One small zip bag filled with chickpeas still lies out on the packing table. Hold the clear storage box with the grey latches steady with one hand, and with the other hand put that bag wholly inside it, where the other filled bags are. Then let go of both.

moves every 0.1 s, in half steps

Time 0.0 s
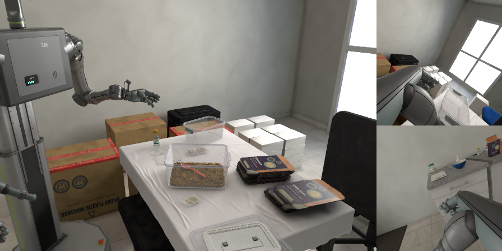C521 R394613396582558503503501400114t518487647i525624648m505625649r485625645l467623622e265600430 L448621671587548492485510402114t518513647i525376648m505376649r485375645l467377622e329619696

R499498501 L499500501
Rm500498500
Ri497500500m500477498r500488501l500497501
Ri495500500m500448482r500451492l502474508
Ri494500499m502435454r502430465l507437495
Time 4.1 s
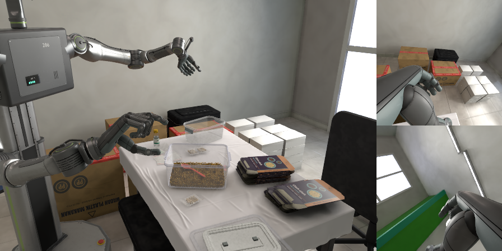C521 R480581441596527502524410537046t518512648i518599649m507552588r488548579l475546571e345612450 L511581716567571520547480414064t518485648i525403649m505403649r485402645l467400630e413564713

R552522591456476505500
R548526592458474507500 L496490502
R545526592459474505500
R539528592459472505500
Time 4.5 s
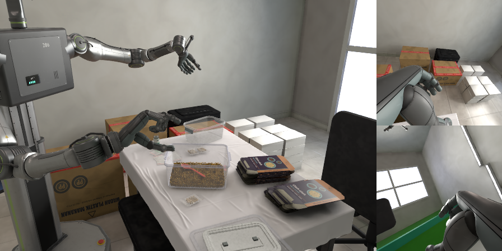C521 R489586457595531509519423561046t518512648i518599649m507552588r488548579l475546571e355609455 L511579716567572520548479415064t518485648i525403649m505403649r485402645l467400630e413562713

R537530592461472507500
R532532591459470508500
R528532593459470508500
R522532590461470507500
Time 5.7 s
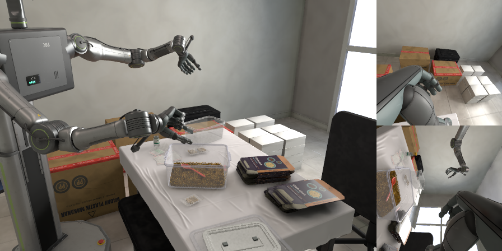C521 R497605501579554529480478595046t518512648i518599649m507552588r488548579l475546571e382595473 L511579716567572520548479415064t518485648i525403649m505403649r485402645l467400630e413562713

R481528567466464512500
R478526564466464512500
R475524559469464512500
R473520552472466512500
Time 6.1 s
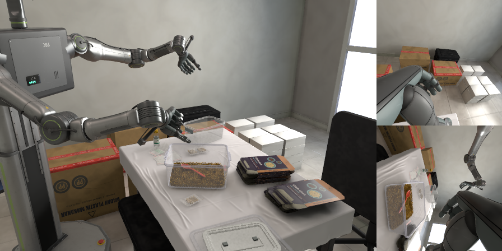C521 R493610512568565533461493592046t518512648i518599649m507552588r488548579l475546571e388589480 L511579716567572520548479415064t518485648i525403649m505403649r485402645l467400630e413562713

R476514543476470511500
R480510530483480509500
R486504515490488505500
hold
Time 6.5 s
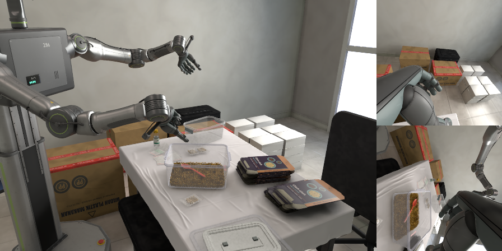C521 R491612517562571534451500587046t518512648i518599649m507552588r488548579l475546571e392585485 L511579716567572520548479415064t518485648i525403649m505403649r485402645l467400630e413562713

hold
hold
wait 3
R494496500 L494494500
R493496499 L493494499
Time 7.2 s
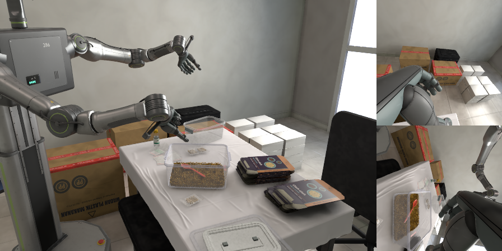C521 R491612516561571534451500587046t518512648i518599649m507552588r488548579l475546571e393584485 L511579716567572520548479415064t518485648i525403649m505403649r485402645l467400630e413562713

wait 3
L496496499
hold
hold
R494500500 L496500499
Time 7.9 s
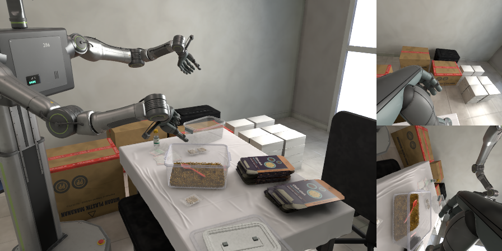C521 R490612516561571534451500587046t518512648i518599649m507552588r488548579l475546571e392585485 L510579716567572520548479415064t518485648i525403649m505403649r485402645l467400630e413561713

R494508500e504504501 L496508499e507520493
R494520500e504514501 L496520499e507532493
R497532500e507526501 L496530499e507544493
R497542500e507536501 L497540500e507552493
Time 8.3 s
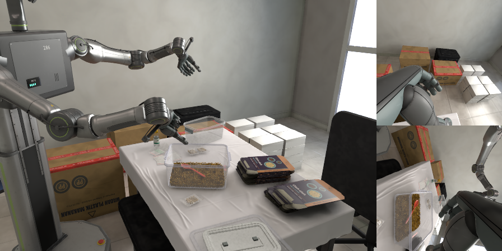C521 R490616517561571534451500587046t518512648i518599649m507552588r488548579l475546571e392588485 L510583716567572520548479415064t518485648i525403649m505403649r485402645l467400630e413564713

R497550500e504544501 L497550500e507560493
R496560499e504548501 L496560499e504568493
R496562499e504550501 L496562499e504570493
R496562499e504550501 L496562499e504570493
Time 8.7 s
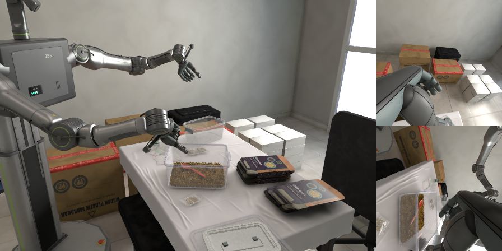C521 R490626517561571534451500587046t518512648i518599649m507552588r488548579l475546571e392597485 L510593716567572520547479415064t518485648i525403649m505403649r485402645l467400630e413574713

R496556499e504550501 L496556499e505566491
R496554499e504548501 L496554499e507564493
R496554499e504546501 L496552499e507564493
R496554499e504546501 L496552499e505564491
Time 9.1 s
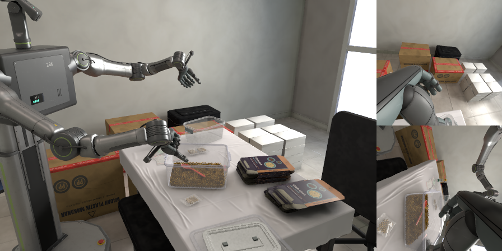C521 R490634517561571534451500587046t518512648i518599649m507552588r488548579l475546571e392606485 L510602716567572520547479415064t518485648i525403649m505403649r485402645l467400630e413583713

R496552499e504546501 L496550499e507562493
R497552500e504546501 L494552500e505562494
R497552500e504546501 L496550502e505562494
R497554500e504548501 L497552500e505564494
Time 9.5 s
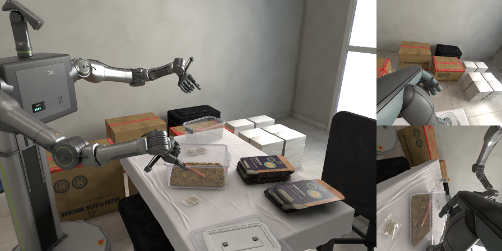C521 R490645517561571534451500587046t518512648i518599649m507552588r488548579l475546571e392615485 L510612716567572520548479415064t518485648i525403649m505403649r485402645l467400630e413592713

R496554499e504550501 L497554500e507566493
R496556499e504550501 L496556499e505568491
R496554499e504548501 L496552499e507564493
R496550499e504546501 L496548499e507562493
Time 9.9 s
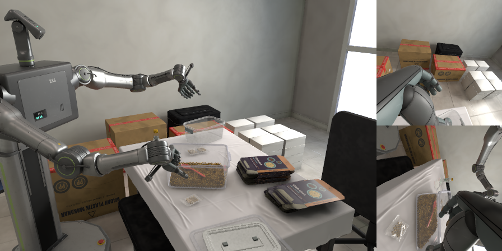C521 R490654517561571534451500587046t518512648i518599649m507552588r488548579l475546571e392625485 L510621716567572520548479415064t518485648i525403649m505403649r485402645l467400630e413602713

R497550500e504546501 L496548499e507560493
R497550500e504546501 L496550499e507562493
R497552500e504548501 L496552499e505562494
R496554499e504548501 L497554500e507564493
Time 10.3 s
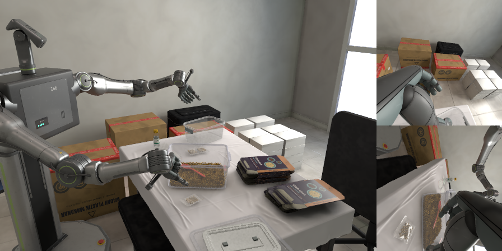C521 R490663517561571534451500587046t518512648i518599649m507552588r488548579l475546571e392634485 L510630716567572520548479415064t518485648i525403649m505403649r485402645l467400630e413611713

R496554499e504548501 L497554500e504564493
R496554499e504548501 L497552500e505562491
R496552499e504548501 L496550499e505562494
R497552500e504548501 L496550499e505562494
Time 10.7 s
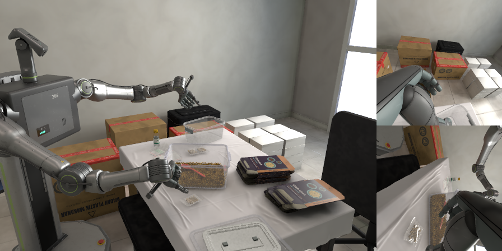C521 R490672517561571534451500587046t518512648i518599649m507552588r488548579l475546571e392643485 L510639716567572520548479415064t518485648i525403649m505403649r485402645l467400630e413620713

R497550500e504548501 L496550499e505562494
R497546500e506546500 L497546500e507560493
R497538500e506544500 L497538500e508554494
R496528499e506532500 L497526500e508542494
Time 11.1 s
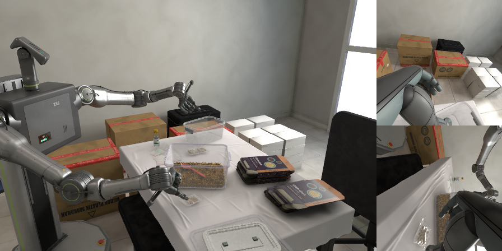C521 R490680517561571534451500587046t518512648i518599649m507552588r488548579l475546571e392652485 L510647716567572520548479415064t518485648i525403649m505403649r485402645l467400630e413629713

R497516497 L496514499
hold
hold
hold
hold
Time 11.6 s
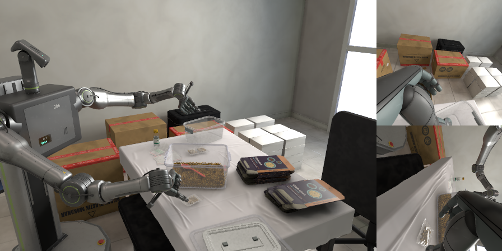C521 R490681516561571534451500587046t518512648i518599649m507552588r488548579l475546571e392654485 L510648716567572520548479415064t518485648i525403649m505403649r485402645l467400630e413631713

R500506503 L499514499t500498500i500502500m500501500r500502500l500502500
R504516504 L498532496t500495500i500505500m500505500r500505500l500505500
R512528508 L500562494
R517538511 L501582493t500496500i500505500m500505500r500505500l500505500
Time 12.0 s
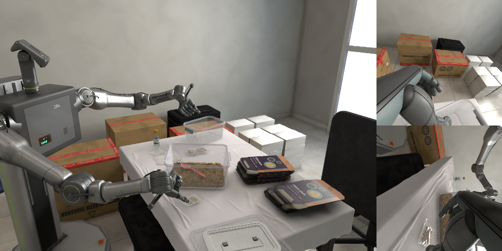C521 R491684517561571535451500587046t518512648i518599649m507552588r488548579l475546571e393654486 L510653716567572520547479414056t518481648i525407649m505407649r485406645l467404630e413634712

R519540512 L501590493500498500500t500496500i500505500m500505500r500505500l500505500
R516538512 L501584493i500505500m500505500r500505500l500505500
R512530508 L498566493t500497500i500505500m500505500r500505500l500505500
R507522504 L497546494t500497500i500505500m500505500r500505500l500505500
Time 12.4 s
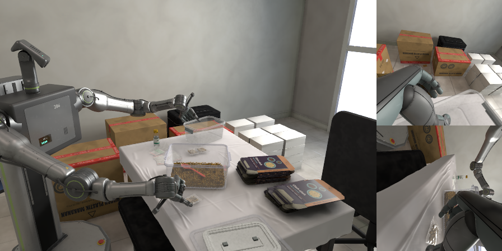C521 R495691519561571535451500587046t518512648i518599649m507552588r488548579l475546571e396650488 L511668715567572520548479415047t518478648i525413649m505413649r485412645l467410630e411645709

R503512503 L497526497t500497500i500505500m500504500r500505500l500505500
Lt500496500i500505500m500504500r500505500l500505500
Li500505500m500504500r500505500l500505500
Lt500496500i500505500m500504500r500505500l500505500
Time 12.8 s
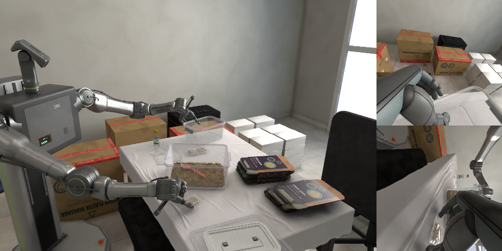C521 R496692520561571534451500587046t518512648i518599649m507552588r488548579l475546571e397648488 L511671715567572520548479415037t518474648i525419649m505418649r485418645l467417630e411647708

Lt500496500i500505500m500504500r500505500l500505500
Lt500496500i500505500m500504500r500505500l500505500
Lt500496500i500505500m500504500r500505500l500505500
Lt500496500i500505500m500504500r500505500l501505500
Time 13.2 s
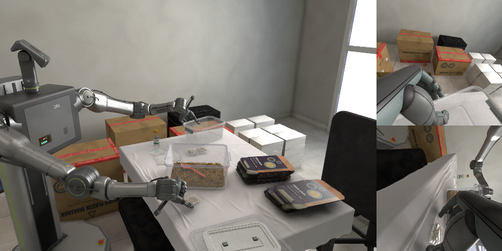C521 R496692520561571534451500587046t518512648i518599649m507552588r488548579l475546571e397648488 L511671715567572520548479415028t518469648i525425649m505423649r485424645l467423630e411647708

Lt500496500i500505500m500504500r500505500l501505500
L499496499t500496500i500505500m500504500r500505500l500505500
Lt500496500i500505500m500505500r500505500l500505500
Lt500496500i500506500m500505500r500505500l500505500
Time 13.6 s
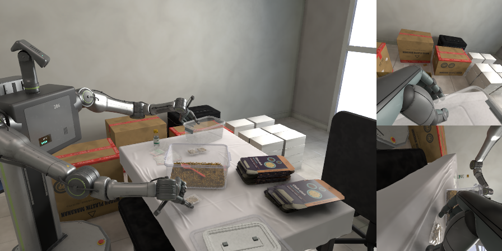C521 R496692520561571534451500587046t518512648i518599649m507552588r488548579l475546571e397648488 L511671715567572520548479415019t518465648i525431649m505427649r485430645l467428630e411647708

Lt499495500i500506500m500505500r500505500l500505500
Lt499495500i500506500m500505500r500505500l500505500
Lt500495500m500505500r500505500l500504500
R496496499t500503500i500497500 Lt500495500m500505500
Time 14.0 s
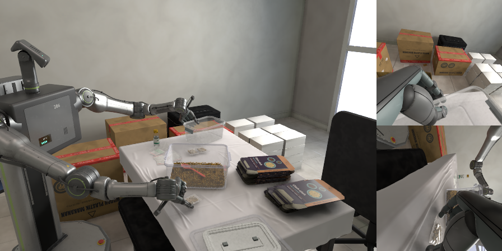C521 R496692520561571534451500587046t518512648i518599649m507552588r488548579l475546571e397648488 L511671715567572520548479415006t518459648i525437650m505434649r485437645l467435630e411647708

Rt500505500i500495500 Lt500495500m500505500
Lt500497499i500504499m500500499r500503500l500503500
Rt500504500i500495500 Lt501490497i500508497m500500499r500504500l500504500
Rt500504500i500495500 Lt502483493i499512495m500502498
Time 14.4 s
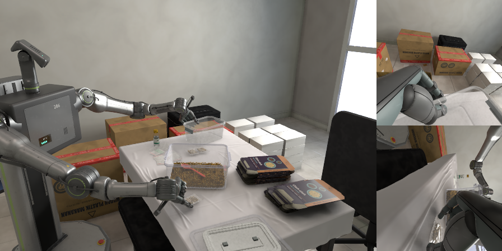C521 R496692519561571534451500587039t518517648i518594649m507552588r488548579l475546571e397648488 L511671714567572520548479415002t518457648i525439650m505437648r485440645l467438630e411647708

Rt500504500i500495500 Lt502480492i499513494m500504498r500503498
Rt500504500i500495500 Lt502479492i498513495m500504498r501504498
Rt500504500i500495500 Lt502480493m500503499
Rt500504500i500495500 Li498514495r501503499
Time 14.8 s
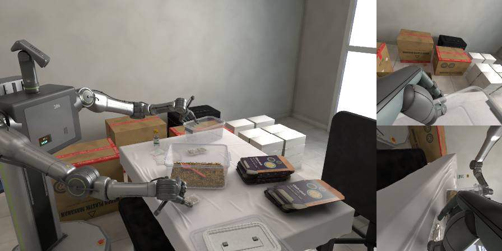C521 R496692519561571534451500587031t518521648i518588649m507552588r488548579l475546571e397648488 L511671715567572520548479415000t518456647i524439649m505439647r485441645l467440630e411647708

Rt500505500i500495500
Rt500505500i499495500
Rt500505500i499495500
Rt500505500i500495500
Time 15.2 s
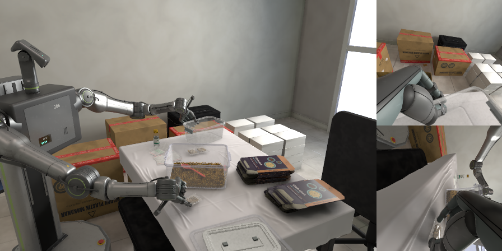C521 R496692519561571534451500587023t518527648i518583649m507552588r488548579l475546571e397648488 L511671714567572520548479415000t518456648i524440650m505439648r485441645l467440630e411647708

Rt500505500i500494500m500500501
Rt500505500i500494500
Rt500505500i500494500
Rt500506500i500494500
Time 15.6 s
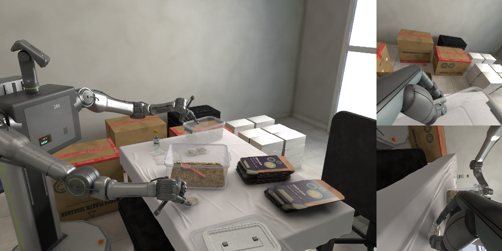C521 R496692519561571534451500587014t518532648i518576650m507552588r488548579l475546571e397648488 L511671714567572520548479415000t518456648i524440650m505439648r485441645l467440630e411647708

Rt500506500i501493500
Rt500505500i501493500
Rt500506500i501493500
Rt500506500i501493500
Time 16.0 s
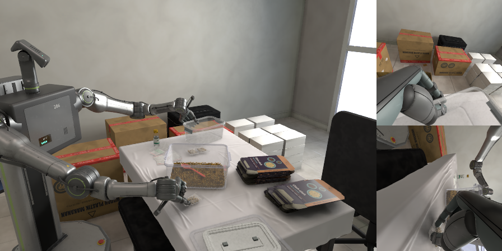C521 R496692519561571534451500587004t518539649i519569650m507552589r488548579l475546571e397648488 L511671714567572520548479415000t518456648i524440650m505439648r485441645l467440630e411647708

Rt500506500i501493500
Rt500506500i501492499
Rt500506499i501492498
Rt500508499
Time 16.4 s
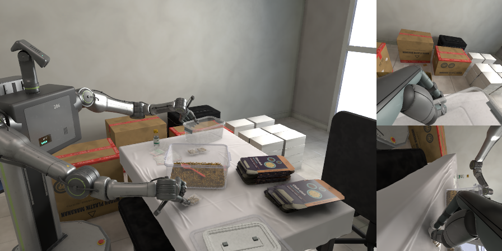C521 R496692519561571534451500587000t518542649i520563650m507552589r488548579l475546571e397648488 L511671714567572520548479415000t518456648i524440650m505439648r485441645l467440630e411647708

Rt500507498i500495499
Rt501512496i501491497m500500498r500500498l500500499
Rt502516495i502487495m500500496r500500496l501500497
Rt502517495i502485495
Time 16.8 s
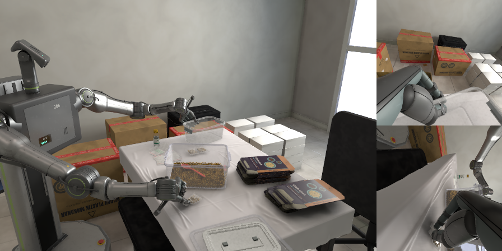C521 R496692519561571534451500587000t516543649i520562650m507552587r488548577l475546570e397648488 L511671714567572520548479415000t518456648i524440650m505439648r485441645l467440630e411647708

Rm500500496r500500496l501501497
Rm500500496r500500497l501501497
Rr500500497
Rm500500496r500501497l500500497
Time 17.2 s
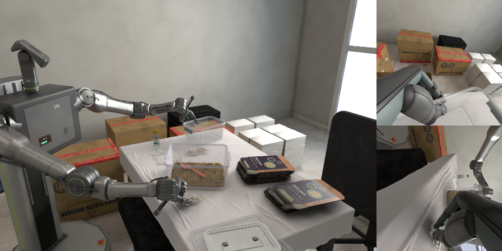C521 R496692519561571534451500587000t514544649i520562650m507552582r488548573l475547566e397648488 L511671714567572520548479415000t518456648i524440650m505439648r485441645l467440630e411647708

Rm500500496r500501497l500500497
Rr500501497
R494490500m501500497r500501497l500501497 L496490499
R494476500m501501497r500501497 L496478499
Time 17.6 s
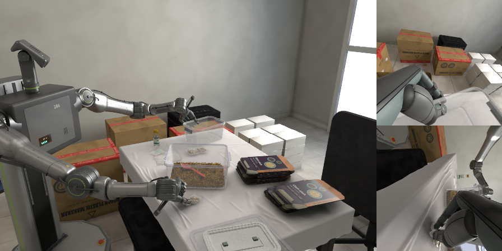C521 R496692519561571534451500587000t514543649i520562650m507552578r488549569l475548563e397648488 L511671714567572520548479415000t518456648i524440650m505439648r485441645l467440630e411647708

R496454499 L497460497
R496432499501502501500m500501498r499501498l500501499 L498440493500502500500
R496412502502506504500r499502499 L502422480500508500500
R496396504502508507500l500501499 L507412460500520500500
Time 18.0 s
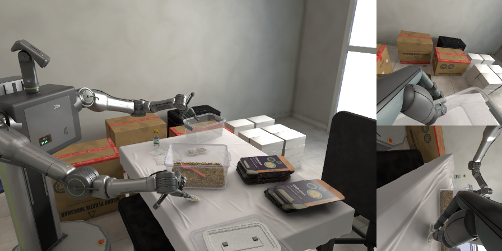C521 R495685519561571534451500587000t514543649i520562650m508553575r488550567l474549561e396648487 L511665714567572520548479415000t518457648i524440649m505439648r485441645l467440630e413643709

R495396506502510510500 L510416449499528499500
R495408506503510508500 L510430449499528499500
R495436506502508507500 L507452463500520497500
R496464504 L502472477
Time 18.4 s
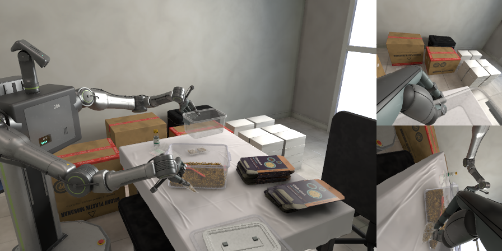C521 R495668520559574531457497590000t515543649i520562650m508554575r488551567l474550560e398645487 L513652705569572510534479408000t518457648i524440649m505439648r485441645l467440630e414636710

L500488492
L497496497500502500500
hold
L496496499
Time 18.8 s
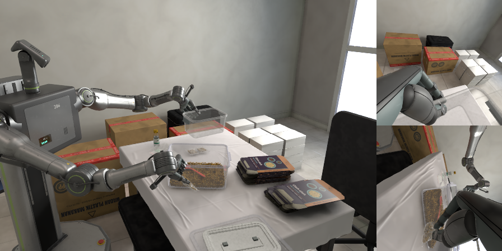C521 R495667521559575531458496590000t516543649i520562650m508554575r488551567l474550560e398644487 L514651704569572509533480408000t518457648i524440649m505439648r485441645l467440630e414636710

hold
L497496500499500499500
hold
hold
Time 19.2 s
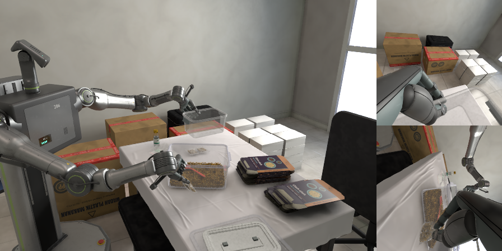C521 R495667521559575531458496590000t515543649i520562650m508554575r488551567l474550560e398645487 L514651704569571508532479408000t518457648i524440649m505439648r485441645l467440630e414636710

L496496499
hold
hold
hold
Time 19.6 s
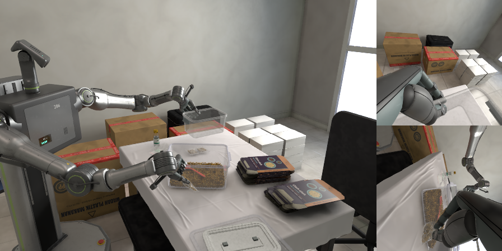C521 R495667521559575531458496590000t516543649i520562650m508554575r488551567l474550560e398645487 L514651704569571508532479408000t518457648i524440649m505439648r485441645l467440630e414636711

Li499512495
hold
hold
hold
